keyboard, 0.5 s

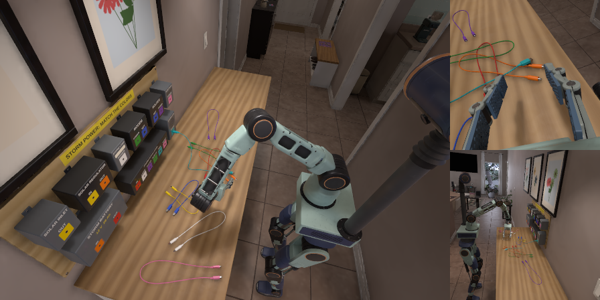R 50 877 661, 31 53 79, 93 -1 -37, 66. Base. Camera 992, 5 71 70, 100 -7 0

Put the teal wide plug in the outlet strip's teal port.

> d1 f3 w20 k5 e10 j8 x40
